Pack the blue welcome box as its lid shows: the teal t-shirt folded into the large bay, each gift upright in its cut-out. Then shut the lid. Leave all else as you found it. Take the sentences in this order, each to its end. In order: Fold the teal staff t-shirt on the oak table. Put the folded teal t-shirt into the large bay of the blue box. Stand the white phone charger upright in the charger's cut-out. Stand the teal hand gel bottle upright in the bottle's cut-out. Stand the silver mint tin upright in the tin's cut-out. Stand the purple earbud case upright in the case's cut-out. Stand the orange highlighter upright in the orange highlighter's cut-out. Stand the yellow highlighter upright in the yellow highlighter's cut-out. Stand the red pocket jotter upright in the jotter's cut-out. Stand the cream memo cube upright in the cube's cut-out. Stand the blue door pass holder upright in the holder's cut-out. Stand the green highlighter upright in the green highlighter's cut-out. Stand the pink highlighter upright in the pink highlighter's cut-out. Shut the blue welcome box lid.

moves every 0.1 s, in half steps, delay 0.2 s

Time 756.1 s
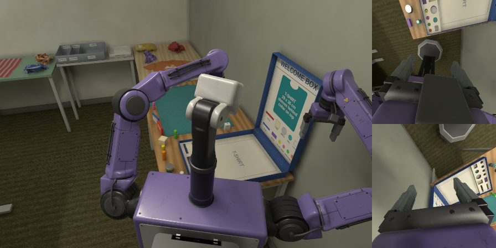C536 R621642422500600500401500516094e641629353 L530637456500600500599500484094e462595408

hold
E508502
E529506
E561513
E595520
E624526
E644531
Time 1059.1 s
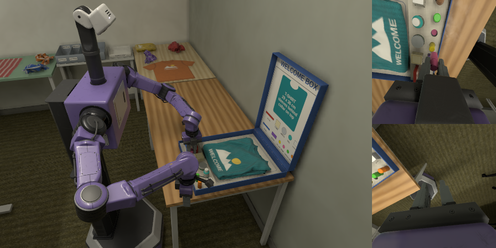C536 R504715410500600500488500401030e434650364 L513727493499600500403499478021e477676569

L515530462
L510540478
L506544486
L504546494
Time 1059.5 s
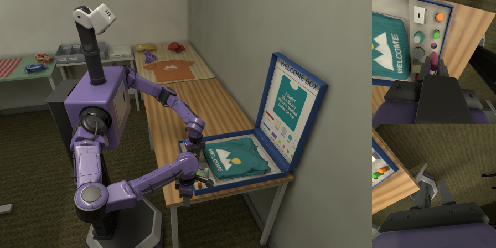C536 R504715410500600500488500401030e434650364 L516731485500600500403500478021e478677560

L502546498
L500542500
L498536500
L498524500
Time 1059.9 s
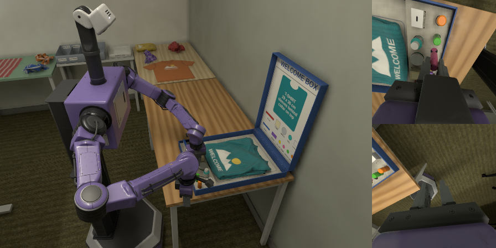C536 R504715410500600500488500401030e434650364 L516739484500600500403500478021e476680558

hold
hold
hold
L500502502
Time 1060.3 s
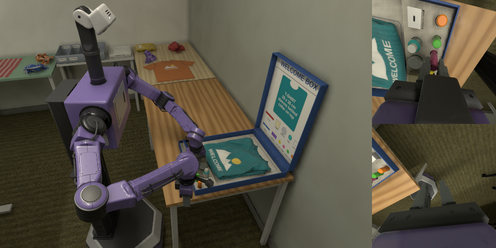C536 R504715410500600500488500401030e434650364 L516743484500600500402500478021e475682557

hold
L502504502
L500506502
L500512500
L500516500
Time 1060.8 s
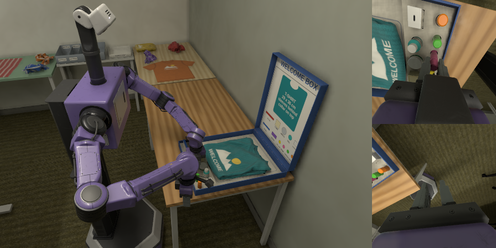C536 R504715410500600500488500401030e434650364 L516743484500600500403500478021e475682557

L500518500
L500520500
L500520500
L500520500
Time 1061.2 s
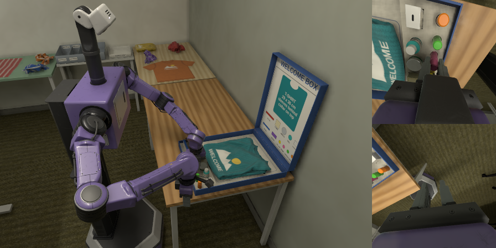C536 R504715410500600500488500401030e434650364 L516746484500600500402500478021e474683556

L500516500
L500512500
L500508500
hold
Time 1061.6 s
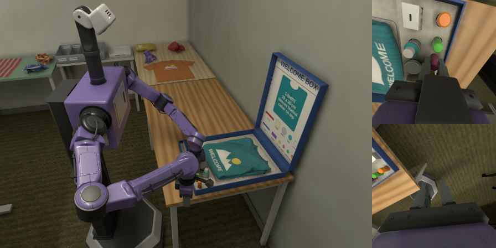C536 R504715410500600500488500401030e434650364 L516750484500600500403500478021e473684556

hold
hold
L500500500500500500508
hold
hold
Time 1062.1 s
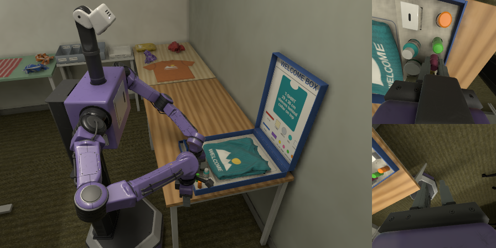C536 R504715410500600500488500401030e434650364 L516750484500600500403500478021e473684555

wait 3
L500486502
L500470502
L500456502
L500452500
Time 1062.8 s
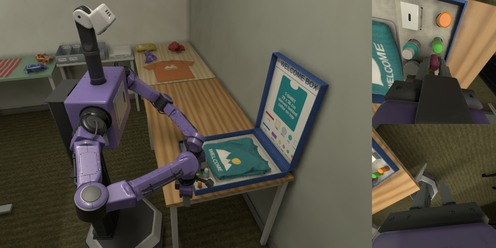C536 R504715410500600500488500401030e434650364 L516749484500600500402500478029e474684556

L500444502
L504438504
L508434512502498496500
L516434520504498490500
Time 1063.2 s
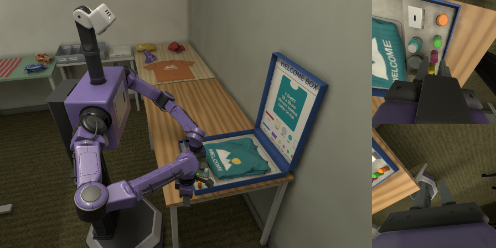C536 R504715410500600500488500401030e434650364 L516740484500600500403500478029e476680558

L524434532508498484500
L533434540508498478500
L541432549510496474500
L545428555510496472500e513464542
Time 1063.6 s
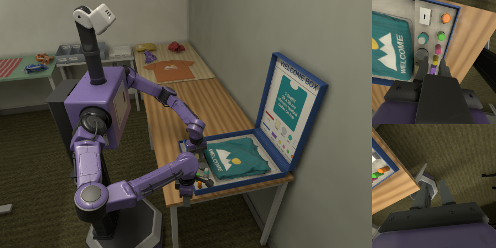C536 R504715410500600500488500401030e434650364 L520728488507600502403507477029e479674563

L547424559512496470500
L549422561512498470503
L551420561512496468500
L551418563512496468500
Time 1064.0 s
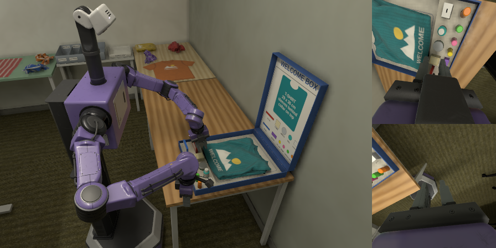C536 R504715410500600500488500401030e434651364 L528715498525597508407526476029e482667572

L551416563511496466500
L553416565513496466500
L553414567513496466500
L553410567513496466500
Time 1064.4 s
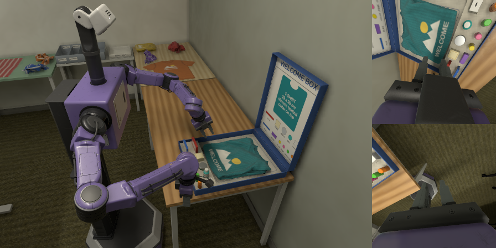C536 R504715410500600500488500401030e434651364 L537700509543589515414546476032e482658579

L553410567513496466500
L553410567511496466500
L551412567511496466500
L551410565511496466500
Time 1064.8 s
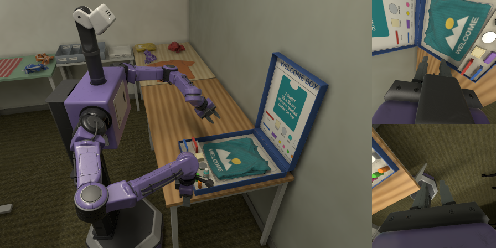C536 R504715410500600500488500401030e434651364 L546684521561576523427565479032e481650587

L549412563513496466500
L549412563511496466503
L547414563511496466500
L547414561512496468500
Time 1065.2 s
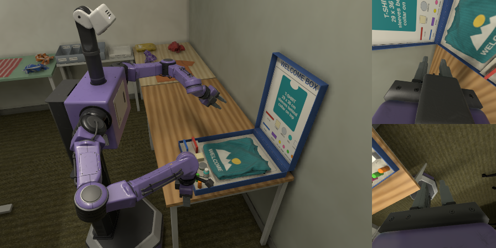C536 R504715410500600500488500401030e434651364 L555668533574560530442580482032e479644593

L545418559512496468500
L543418557512496468500
L541424555510496470500
L537426551510496472500
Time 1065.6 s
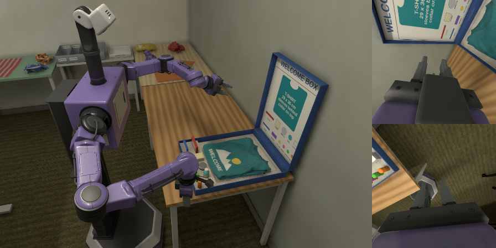C536 R504715410500600500488500401030e434651364 L564653544584542535460591487035e476641597

L535432547510496474500e490500512
L533434546510496476500
L531440544508498478500
L529442542508498478500
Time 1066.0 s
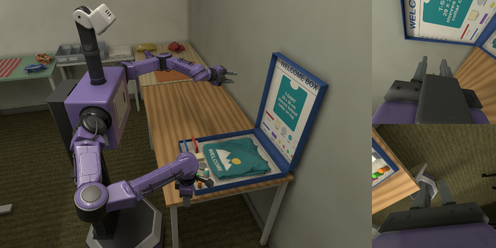C536 R504714410500600500488500401030e434650364 L570640553589525539476597492035e474640599

L525448536506498480500
L522454532506498482500
L520460528506498484500
L516466524506500486500
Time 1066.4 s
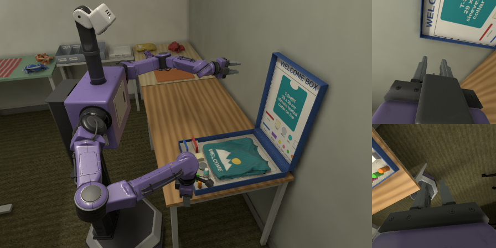C536 R504715410500600500488500401030e434650364 L575630560590512541489599496035e473640601

L510478516
hold
hold
hold
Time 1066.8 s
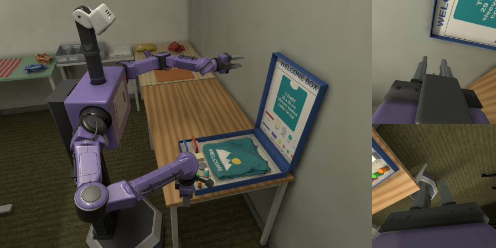C536 R504715410500600500488500401030e434650364 L578625564591504542496600499035e473640602

hold
hold
hold
L500500498
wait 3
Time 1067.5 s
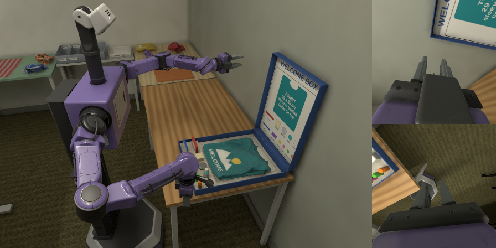C536 R504715410500600500488500401030e434650364 L578625564591504542496600499035e473640601

hold
B502500495
B508500481
R500500498500502500500 L502500498 B516499462
L506502494 B522499447
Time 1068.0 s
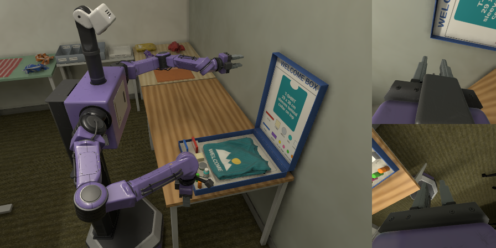C536 R503714408501600499487499401030e433650363 L580625561591504540497600499035e476640600

B524499442
L505502493 B522499447
L498498500 B517499459
B509500479
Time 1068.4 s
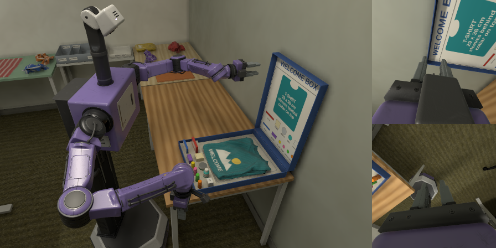C536 R499715391500600500471500404030e421650359 L599625530597504526496600499035e501640586

R495496505500500500500 L492496510
R497496507
hold
R502500500 L500500500
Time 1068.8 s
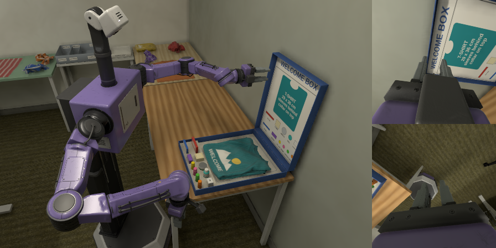C536 R496714388500600500467500406030e418650358 L601625523597504522496600499035e506639582

hold
hold
hold
hold
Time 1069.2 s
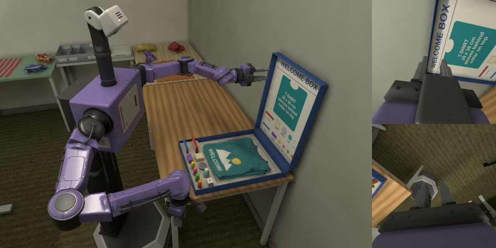C536 R497715388500600500467500406030e419650358 L601625523597504522496600500035e506640582

hold
hold
L513498501
L528494506
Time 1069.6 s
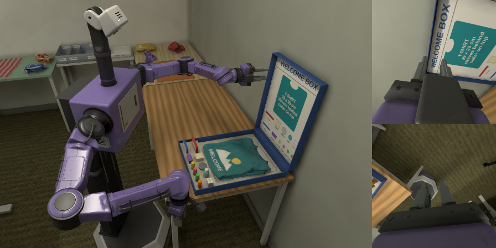C536 R497714388500600500467500406030e419650358 L601625523597504522496600499035e506639582

L546492512
L556490514
L567488515
L573488516
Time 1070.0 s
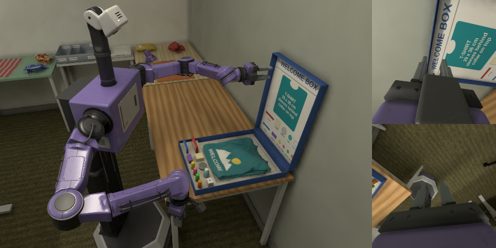C536 R496714388500600500467500406030e419650358 L608624525597504522496600499035e507639580

L580486517
L582486518
L582490518
L580496519
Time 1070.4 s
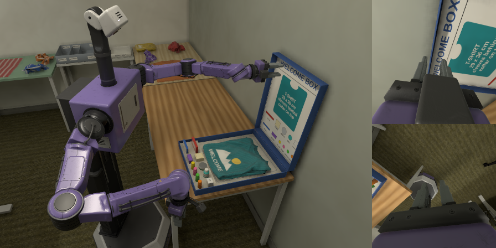C536 R496714388500600500467500406030e419650358 L622621528597504522496600499035e510639572

L573500516
L567500515
L554502512
L543502511
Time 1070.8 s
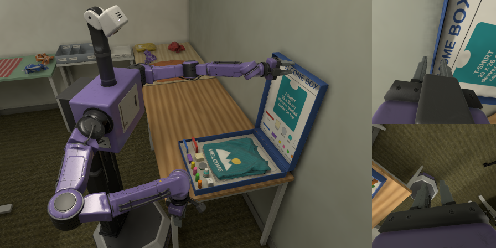C536 R497714388500600500467500406030e419650358 L636621531597504522496600499035e512637562

L526500506
hold
hold
hold
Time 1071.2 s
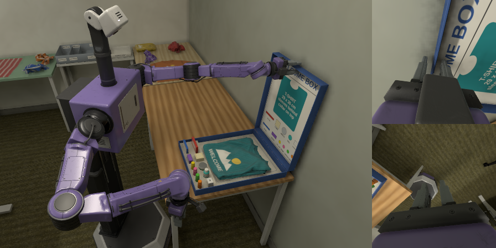C536 R497715388500600500467500406030e419650358 L641621532597504522496600499035e513636555

hold
hold
hold
L498500502
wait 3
